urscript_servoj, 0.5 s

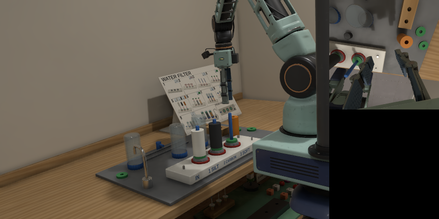R joints 2 27 -32 101 16 58 -65, 458 -219 1060, -1 0 -100, 41 -91 -1, 56. Torso joints 418. Base. Camera -392 891 1353, 72 -66 -22, -69 -72 -11
servoj([0.0364, 0.4639, -0.5625, 1.7603, 0.2866, 1.0073, -1.1294])
rq_move(151)
set_torso([0.418])
set_base([0.000, 0.000, 0.0000])

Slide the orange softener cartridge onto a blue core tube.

servoj([0.2082, 0.6677, -0.5072, 1.5728, 0.3651, 0.9937, -1.2453])
set_base([0.000, 0.000, -0.0001])
